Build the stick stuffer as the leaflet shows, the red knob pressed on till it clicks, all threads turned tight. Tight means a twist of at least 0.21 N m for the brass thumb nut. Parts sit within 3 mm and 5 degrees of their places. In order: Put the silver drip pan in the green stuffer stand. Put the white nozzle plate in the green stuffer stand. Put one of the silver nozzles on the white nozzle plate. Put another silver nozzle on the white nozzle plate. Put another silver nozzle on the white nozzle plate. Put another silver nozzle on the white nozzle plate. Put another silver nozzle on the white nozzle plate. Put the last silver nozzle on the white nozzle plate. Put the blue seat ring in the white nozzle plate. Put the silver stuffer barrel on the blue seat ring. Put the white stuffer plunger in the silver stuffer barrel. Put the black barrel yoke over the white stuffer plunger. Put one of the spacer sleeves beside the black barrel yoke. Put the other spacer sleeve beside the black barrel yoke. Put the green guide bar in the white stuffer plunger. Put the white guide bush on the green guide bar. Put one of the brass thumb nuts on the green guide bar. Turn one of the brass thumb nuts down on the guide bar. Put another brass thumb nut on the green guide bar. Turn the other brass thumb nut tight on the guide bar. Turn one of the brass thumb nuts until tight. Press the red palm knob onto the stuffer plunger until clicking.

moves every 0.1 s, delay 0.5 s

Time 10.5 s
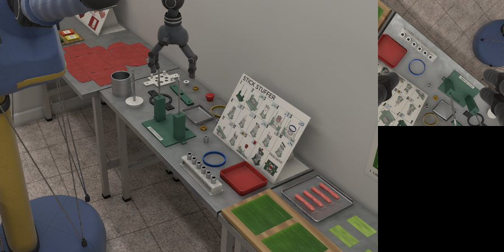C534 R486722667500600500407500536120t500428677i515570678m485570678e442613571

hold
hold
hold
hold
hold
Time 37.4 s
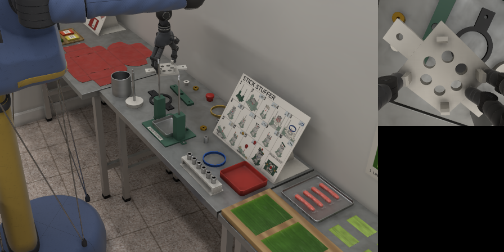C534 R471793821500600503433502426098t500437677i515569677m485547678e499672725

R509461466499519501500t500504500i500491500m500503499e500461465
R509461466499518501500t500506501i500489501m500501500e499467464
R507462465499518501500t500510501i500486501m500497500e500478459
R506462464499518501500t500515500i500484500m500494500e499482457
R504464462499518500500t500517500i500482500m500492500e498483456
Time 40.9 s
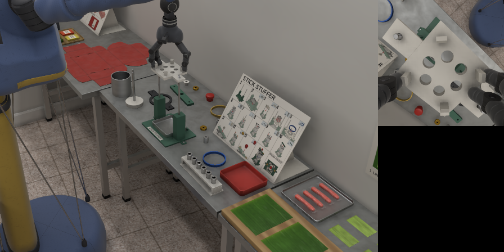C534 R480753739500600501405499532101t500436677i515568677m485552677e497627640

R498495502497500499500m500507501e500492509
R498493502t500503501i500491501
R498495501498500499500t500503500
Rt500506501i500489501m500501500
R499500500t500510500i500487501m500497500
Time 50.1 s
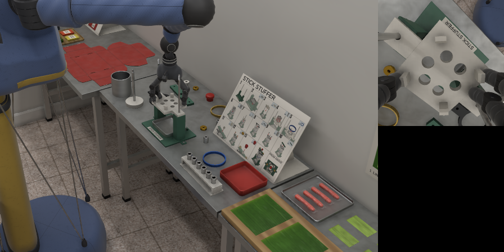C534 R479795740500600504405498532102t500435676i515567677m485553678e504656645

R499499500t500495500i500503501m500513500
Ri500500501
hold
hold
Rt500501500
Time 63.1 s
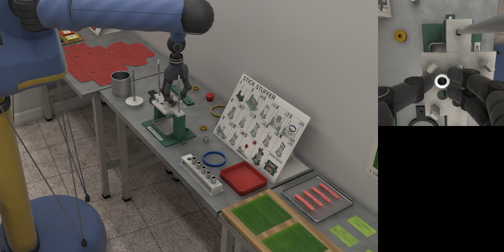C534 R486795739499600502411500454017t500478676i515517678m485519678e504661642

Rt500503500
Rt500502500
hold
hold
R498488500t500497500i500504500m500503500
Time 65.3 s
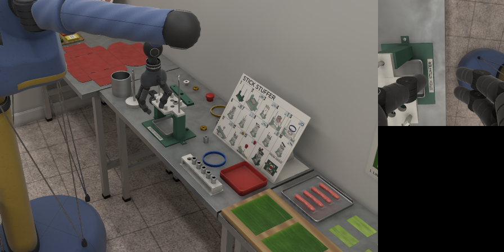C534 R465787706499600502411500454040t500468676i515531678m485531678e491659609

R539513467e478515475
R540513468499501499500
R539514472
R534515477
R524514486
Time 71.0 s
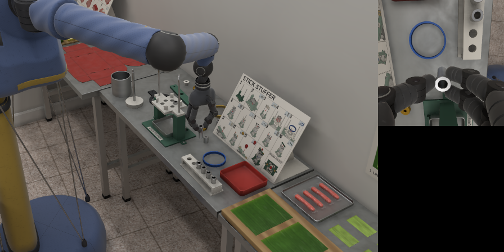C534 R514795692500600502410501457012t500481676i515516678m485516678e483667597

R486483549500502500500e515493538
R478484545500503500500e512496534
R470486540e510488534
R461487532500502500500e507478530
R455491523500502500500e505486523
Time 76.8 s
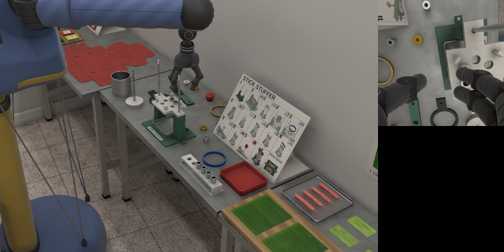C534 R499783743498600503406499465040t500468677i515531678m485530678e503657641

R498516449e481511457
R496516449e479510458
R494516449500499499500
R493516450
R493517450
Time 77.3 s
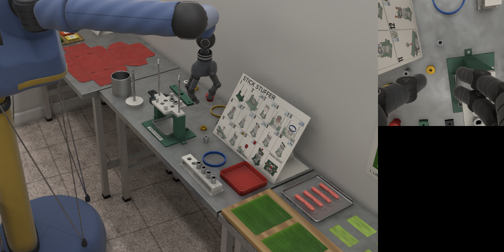C534 R516784722499600502407499464040t500468677i515531678m485530678e497657622

R493518450499500500500
R493519451
R494519452e473508467
R495518454500499499500
R495516458
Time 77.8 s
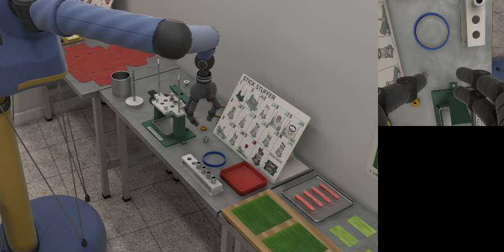C534 R514793694499600502407500463040t500468677i515531678m485530678e484662599

R495512469
R497508481
R499504492499500500500
Re497508497
hold
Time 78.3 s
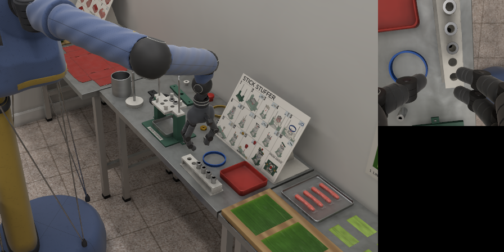C534 R512804667500600502407501463040t500468677i515531678m485530678e470668580

hold
hold
R501509500
R503519501500500499500
R502521501
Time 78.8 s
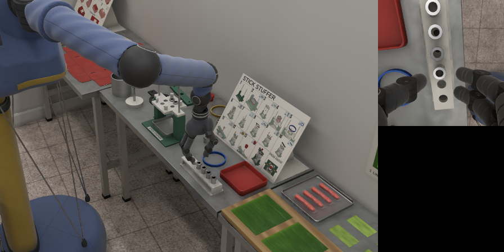C534 R511809657500600501407500462040t500468677i515531678m485530678e464671574

R500516500
R499508501
hold
hold
hold
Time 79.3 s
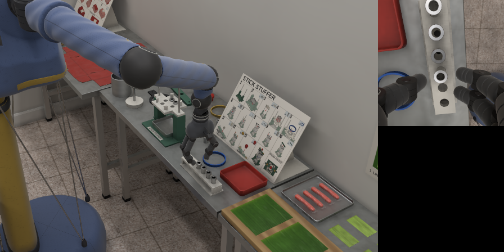C534 R512813658500600501407501462040t500468677i515531678m485530678e466672576

Rt500504500i500496500m500496500
Rt500505500i500495500m500495500
Rt500505500m500495500
Rt500505500i500495500m500495500
Rt500505500i500495500m500495500
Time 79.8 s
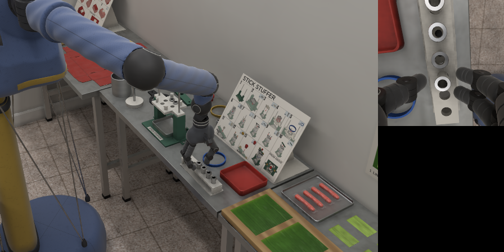C534 R512818658501600501407501462040t500468677i515531678m485530678e467674577

Rt500505500i500495500m500495500
Rt500505500i500495500m500495500
Rt500505500i500495500m500495500
Rt500505500i500495500m500495500
Rt500505500i500495500m500495500
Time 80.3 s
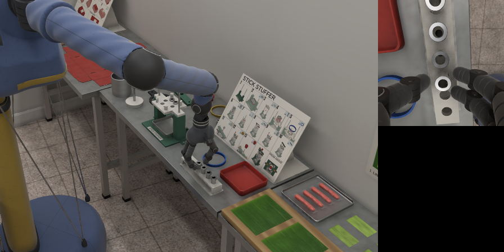C534 R513818658501600501407501462029t500474677i515526678m485525678e467674577

Rt500501499i500499499m500499499
Rt500504498i500498499m500497499
Rt500507497i500496498m500495498
Rt500508497i500495498m500494498
Ri500494498
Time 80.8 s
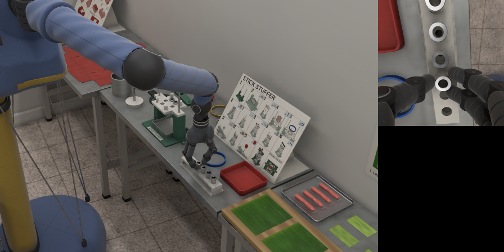C534 R513818658501600501407501462015t500481677i515519678m485518678e467674577

Rm500493498
hold
hold
R499488500
R499478500
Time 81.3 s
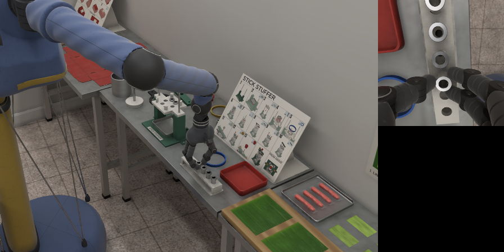C534 R513818658501600501407501462013t500482676i515518678m485518678e467674577

R498474500
R497476501
R496481506500499500500
R492486512499497500500
R485486521499495500500
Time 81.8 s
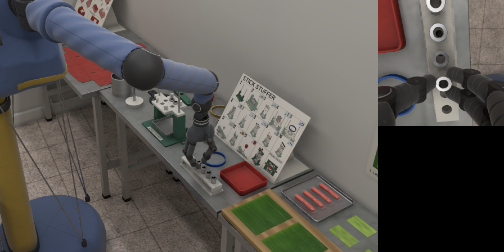C534 R513815658501600502407501462012t500482676i515517678m485517678e466673576

R478482530500492501500
R473478534500489501500
R469476535499486500500
R467476534499485500500
R466475534500484501500e514489516
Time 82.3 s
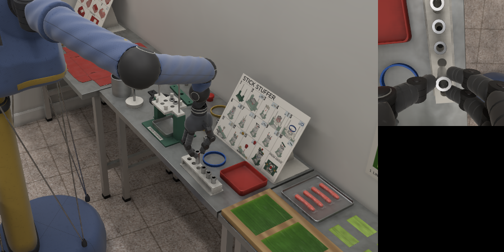C534 R510805661501600501409502460012t500482676i515517678m485517678e464671574

R465475532500484501500e515488518
R465474531499484501500e516489518
R465475531499484501500e518490523
R466475533500484501500e519488526
R469477537500484501500e522488531
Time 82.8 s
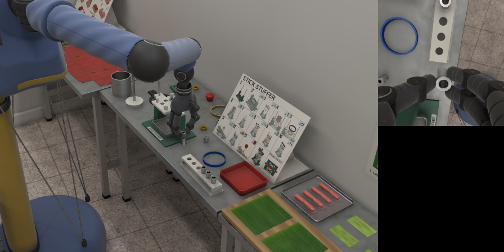C534 R495794679501600501420502439012t500482676i515517678m485517678e470669580

R473478540499485501500e526488539
R480484545499487501500e529488549
R488489550500489501500e528488554
R496495552500492501500
R501500551500495501500e521496553
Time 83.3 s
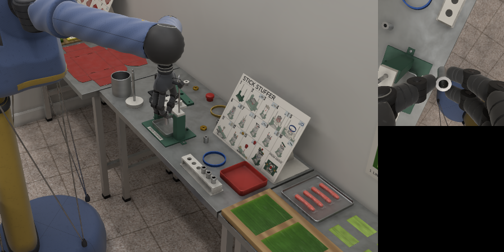C534 R476781696501600500442501418012t500482676i515517678m485517678e480662593

R505503548e517486550
R507504542e512486544
R506503530
R504504518
R502501508501500499500
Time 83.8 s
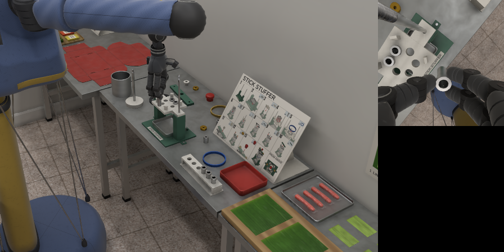C534 R469776721500600499461499408012t500482676i515517678m485517678e497655622

hold
hold
R496507501500500502500
R495515501500500504500
R496515500
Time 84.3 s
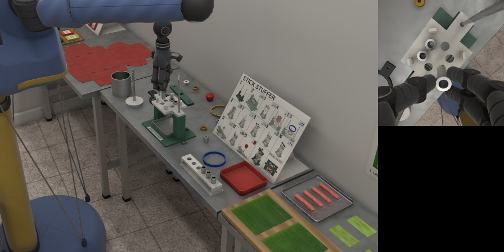C534 R473778738499600499461499408012t500482676i515517678m485517678e503651644

R498511500
R498508500
R498509501
R498514501
R499519501e501513502
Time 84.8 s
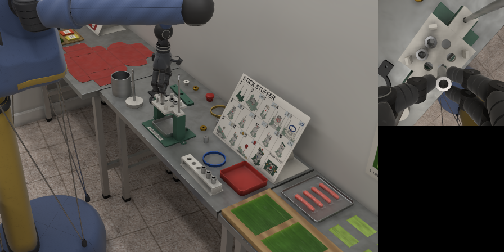C534 R472783738496600499462498408012t500482676i515517678m485517678e504654645

R499518500e501510499
R499512500
R499505500i500496499m500493497
R498501501
hold
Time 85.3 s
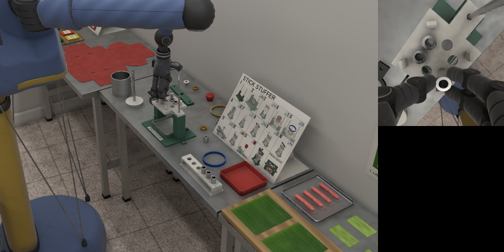C534 R472790738496600499462498408012t500482676i515517678m485517678e504659646

hold
Rt500505499i500496499m500494498
Rt500501500i500499500m500498500
Rt500499500i500501500m500501500
Rt500498500i500502500m500502500
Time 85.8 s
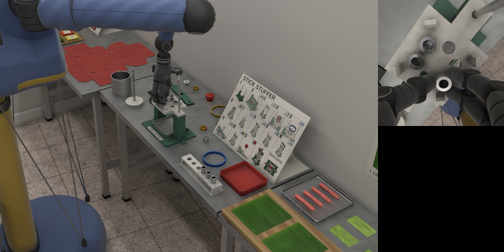C534 R472795739496600500461498408012t500482676i515517678m485517678e505662647

Rt500496500i500503500m500503500
Rt500495500i500504500m500504500
Rt500491500i500509500m500507499
Ri500510500
Ri500509500m500504500
Rt500496501i500505500
Rt500496501i500499500
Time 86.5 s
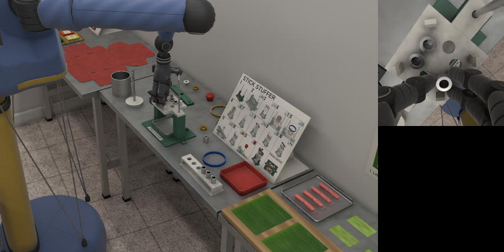C534 R472795739496600500461498408017t500480676i515519678m485520679e505663647

Rt500495502
Ri500497500
Rt500494502
hold
R499498501t500490502i500503500m500504500
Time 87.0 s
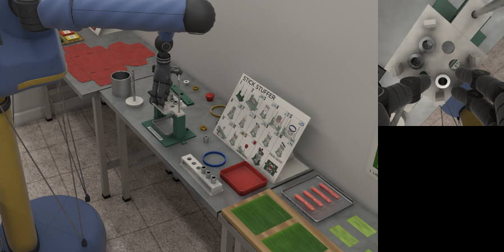C534 R472795738496600500461498408031t500474676i515529678m485527678e505663647

R499488501t500489502
R498478500t500489501m500503500
R496471495t500499499
R493469488t500504499
R491471473e489483465
R489478458e484488450
R493487450500500501500e478497440
R498495447500501501500e474504436
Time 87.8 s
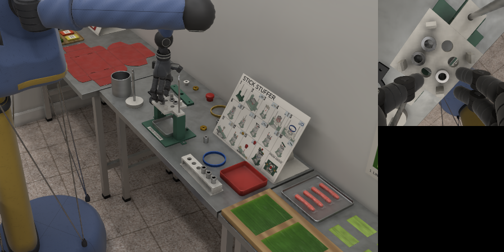C534 R472789738497600500462498408045t500463678i515530678m485530678e504660646

R505503446499503501500e471511434
R510508448499505500500e469513439
R515514450499506499500e467515443
R519516453500506499500e465514447
R521518455500507499500
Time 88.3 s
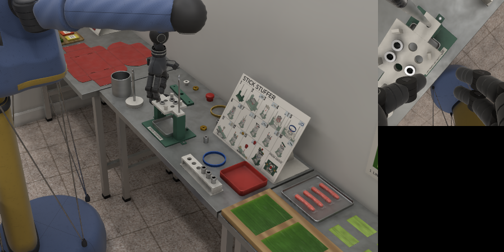C534 R468778718497600501461499408040t500467677i515530678m485530678e497653625

R524518456500507499500
R527520458499507499500
R529520460499508499500
R531520462500508498500e476510476
R533520464500507498500e480507480
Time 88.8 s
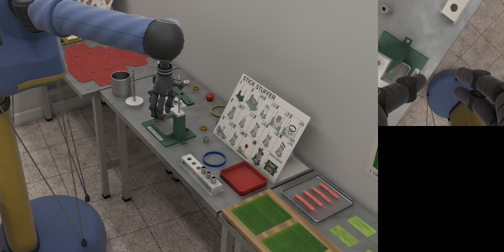C534 R477785691497600501453500412040t500467677i515530678m485530678e480659593

R535520465500507498500e486508487
R536519467500506498500e490507491
R536518470500505498500e495504496
R533516474500505498500e499505499
R525512483e501507500
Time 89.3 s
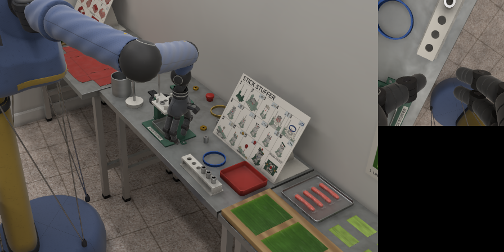C534 R493796668498600502440500420040t500467677i515530678m485530678e465666575

R515509490499502499500
R506504497
R500500500
R499498501500500499500
Re497505497
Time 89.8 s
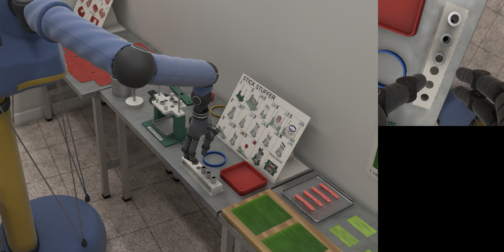C534 R513807652499600502432501426040t500467677i515530678m485530678e461669571

hold
hold
R501508501500500499500
R504518501
R503520500499500499500
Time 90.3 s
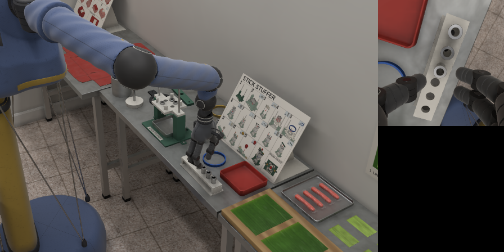C534 R516809650500600502432501427040t500467677i515530678m485530678e461670572

R501516500
R499508501
hold
hold
hold
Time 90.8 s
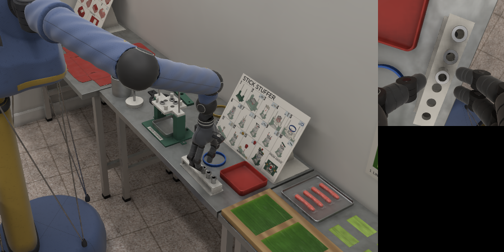C534 R517814651500600501432501427040t500467677i515530678m485530678e463672573

R499499500t500505500i500496500m500495500
Rt500506500i500495500
Rt500506500m500495500
Rt500506500i500495500m500495500
Rt500506500i500495500m500495500
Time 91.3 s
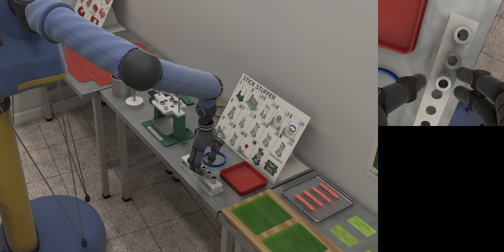C534 R517818651501600501432501427040t500467677i515530678m485530678e465673575

Rt500506500i500495500m500495500
Rt500506500i500495500m500494500
Rt500506500i500495500m500495500
Rt500506500i500495500m500494500
Rt500500499i500495500m500499500
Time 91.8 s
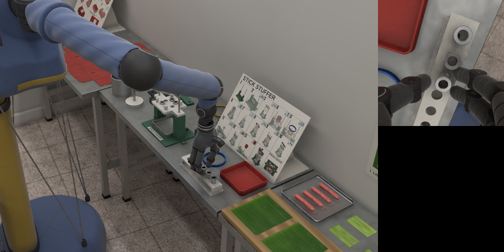C534 R517818650501600501432501427026t500475677i515525678m485524678e465673575

Rt500502499i500499499m500498499
Rt500506498i500497499m500495498
Rt500509497i500496498m500493498
Rt500510497i500494498m500492498
Ri500493498m500492497
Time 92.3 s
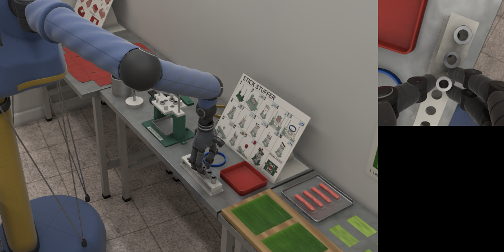C534 R517818650501600501432501427014t500482678i515519679m485519679e465673575

hold
Rt500505498i500495499m500494498
Ri500495498
hold
R499496501
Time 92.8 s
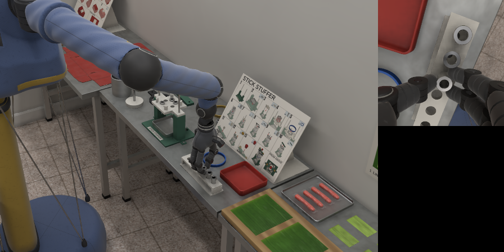C534 R517818650501600501432501427012t500484677i515519678m485518679e465673575

R499487501
R499478500
R498474500
R497476501
R491482504t500508497m500493497
R484487509i500495498
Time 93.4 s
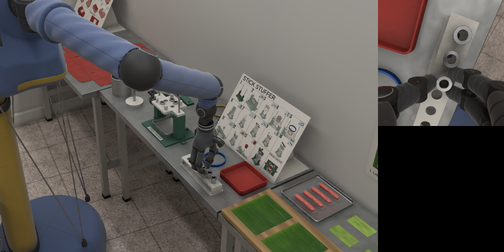C534 R517818650501600501432501427012t500483677i515518678m485518679e464673575

R473488517t500509496m500492497
R464487524
R459486530
R459486534t500508497i500494498e509497507
R459486536e514495513
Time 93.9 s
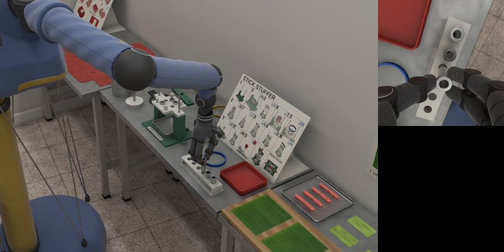C534 R516807651501600501432502427012t500483677i515518678m485518679e460671571

R461486538e517495517
R463486539500502501500e520497520
R465485540500504501500e524497525
R467485542500509501500e527496530
R469484544500514501500
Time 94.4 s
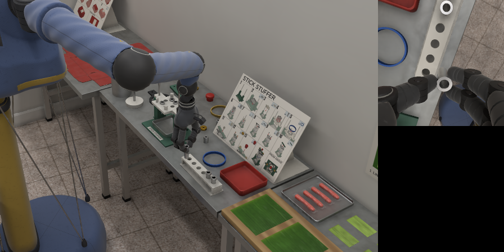C534 R498801664502600501432502427012t500484676i515518678m485518678e461671572

R473483544500517501500e531491541
R476482543500518501500
R480480543500519500500
R485480543500519500500
R491479543500519501500e522485544
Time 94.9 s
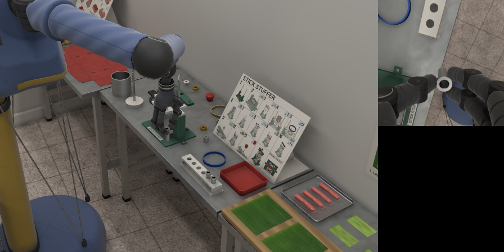C534 R478794685501600501426502432012t500484676i515518678m485518678e475668585

R497478543500519501500
R507476543500518501500
R516477540501517501500e509484527
R524487530501515500500e504479521
R525499518500511500500e502484514
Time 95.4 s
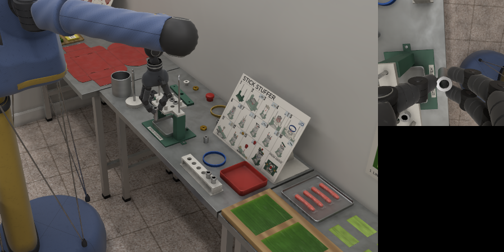C534 R467784708501600501408501461012t500484676i515518678m485518678e492663611

R518508508500507500500e501499504
R508511504501505500500e501507497
R502509500
R499502500
hold
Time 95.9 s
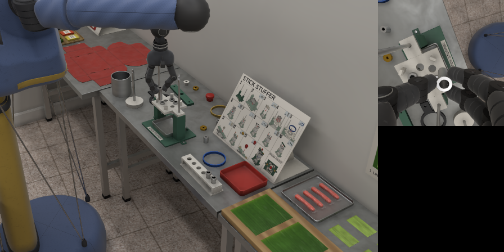C534 R472774729499600501400499492012t500484676i515518678m485518678e500652632

hold
hold
hold
R497506500500500501500
R495514499
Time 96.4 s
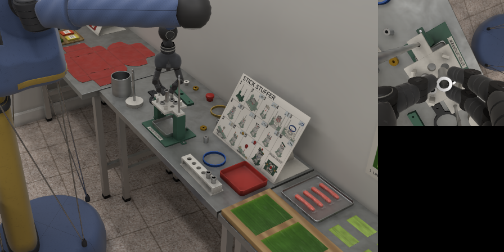C534 R478779731499600501400499500012t500484676i515518678m485518678e500652634

R496514499500500501500
R497510500
R498507501
R498507501
R498511500
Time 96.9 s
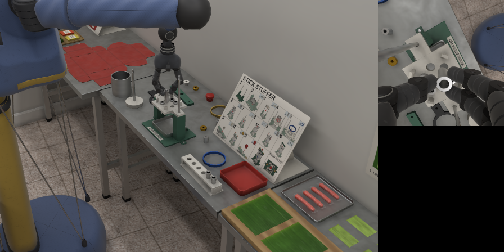C534 R477781731498600501400498500012t500484676i515518678m485518678e501653634

R499516500
R499515501
R499511501e500507501
Re500501500
hold
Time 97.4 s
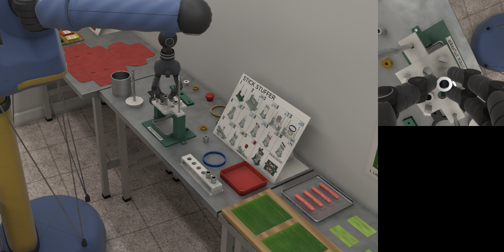C534 R477787731497600501400497500012t500484676i515518678m485518678e501658635

R499500500
hold
Rt500506498i500495499m500495499
Rt500502500i500498500m500498500
Rt500499500i500501500m500501500
